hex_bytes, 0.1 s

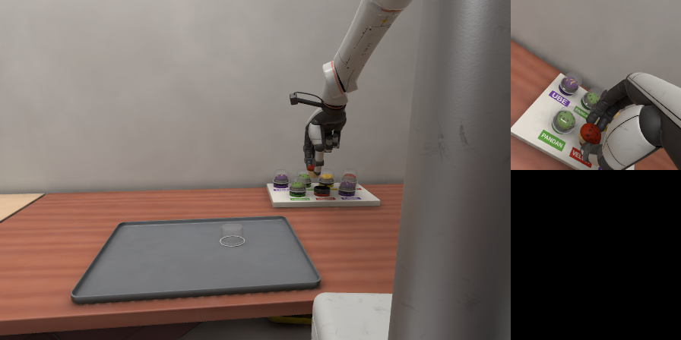R 181 222 1025, 0 100 2, -5 -2 100, 31, tips 21 40 176, 33 93 178, 9 91 177, -14 59 84, -31 58 76. Base. Camera 1143, 0 22 97, 100 0 0

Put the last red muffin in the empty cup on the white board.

77C87D86C800800800E1B800800800800800800800800800800800800800800800800800800
